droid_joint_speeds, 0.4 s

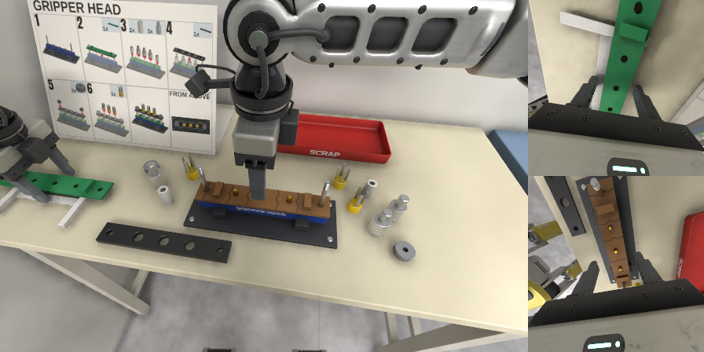R joints 98 15 -90 104 -82 91 7, 365 7 969, 0 0 -100, 99 -14 0, 64. L joints 106 73 -120 93 -86 74 -80, 424 437 869, 0 0 -100, 99 -14 0, 64. Torso joints 380. Base. Head 1 49. Camera 118 1 1250, 65 1 -76, 1 -100 0

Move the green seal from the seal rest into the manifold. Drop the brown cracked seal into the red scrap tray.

[-0.19, -0.02, -0.17, 0.01, -0.23, -0.17, 0.03, 0.42, 0.00, 0.00, 0.00, 0.00, 0.00, 0.00, 0.00, 0.42, 0.000, 0.000, 0.000, 0.000, 0.00, 0.00]
